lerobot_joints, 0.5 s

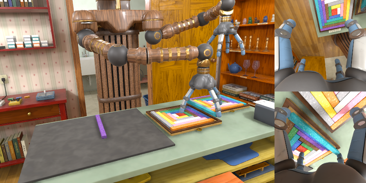R joints -9 79 -83 66 77 -91 72, 663 260 48, 0 0 -100, 100 4 0, 195, tips 0 -120 172, 121 0 173, 0 122 172, -120 0 174. L joints 97 103 -76 118 108 -96 148, 465 553 297, 0 0 -100, 57 -82 0, 195, tips 0 110 179, 110 0 179, 0 -110 179, -110 0 179. Torso joints 318. Camera 1461 -349 418, -91 30 -27, 32 95 -4
{"right_j1.pos": -9.0, "right_j2.pos": 78.8, "right_j3.pos": -83.5, "right_j4.pos": 66.1, "right_j5.pos": 77.0, "right_j6.pos": -91.0, "right_j7.pos": 72.1, "right_grip.pos": 100, "right_thumb_x.pos": 0.0, "right_thumb_y.pos": -120.3, "right_thumb_z.pos": 172.3, "right_index_x.pos": 121.0, "right_index_y.pos": 0.0, "right_index_z.pos": 173.0, "right_middle_x.pos": 0.2, "right_middle_y.pos": 122.0, "right_middle_z.pos": 171.9, "right_ring_x.pos": -119.5, "right_ring_y.pos": -0.1, "right_ring_z.pos": 173.8, "left_j1.pos": 96.8, "left_j2.pos": 103.2, "left_j3.pos": -75.9, "left_j4.pos": 117.7, "left_j5.pos": 108.2, "left_j6.pos": -95.8, "left_j7.pos": 148.3, "left_grip.pos": 100, "left_thumb_x.pos": 0.0, "left_thumb_y.pos": 109.7, "left_thumb_z.pos": 178.8, "left_index_x.pos": 109.8, "left_index_y.pos": 0.0, "left_index_z.pos": 178.8, "left_middle_x.pos": 0.0, "left_middle_y.pos": -109.7, "left_middle_z.pos": 178.9, "left_ring_x.pos": -109.8, "left_ring_y.pos": 0.0, "left_ring_z.pos": 178.8, "t1.pos": 318.0}

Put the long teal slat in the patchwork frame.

{"right_j1.pos": -9.1, "right_j2.pos": 78.3, "right_j3.pos": -83.6, "right_j4.pos": 65.9, "right_j5.pos": 76.6, "right_j6.pos": -90.6, "right_j7.pos": 72.1, "right_grip.pos": 100, "right_thumb_x.pos": 1.0, "right_thumb_y.pos": -114.1, "right_thumb_z.pos": 175.0, "right_index_x.pos": 136.5, "right_index_y.pos": 0.0, "right_index_z.pos": 163.3, "right_middle_x.pos": 0.2, "right_middle_y.pos": 113.2, "right_middle_z.pos": 176.0, "right_ring_x.pos": -135.9, "right_ring_y.pos": -0.1, "right_ring_z.pos": 164.1, "left_j1.pos": 96.8, "left_j2.pos": 103.2, "left_j3.pos": -75.9, "left_j4.pos": 117.7, "left_j5.pos": 108.2, "left_j6.pos": -95.8, "left_j7.pos": 148.3, "left_grip.pos": 100, "left_thumb_x.pos": 0.0, "left_thumb_y.pos": 109.7, "left_thumb_z.pos": 178.8, "left_index_x.pos": 109.8, "left_index_y.pos": 0.0, "left_index_z.pos": 178.8, "left_middle_x.pos": 0.0, "left_middle_y.pos": -109.7, "left_middle_z.pos": 178.9, "left_ring_x.pos": -109.8, "left_ring_y.pos": 0.0, "left_ring_z.pos": 178.8, "t1.pos": 318.0}
